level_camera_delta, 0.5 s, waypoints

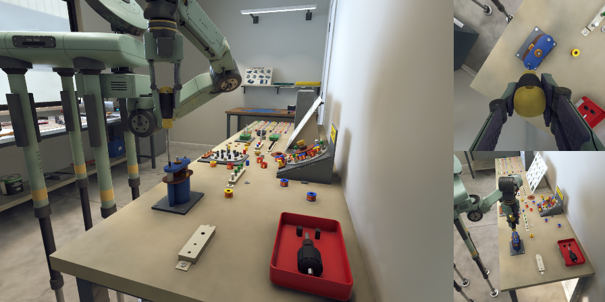R -146 42 613, 0 100 0, 95 0 32, 31. Base. Camera 331, 0 26 97, 100 -1 0

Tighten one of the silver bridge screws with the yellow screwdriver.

R500497500500464500491 B500500500
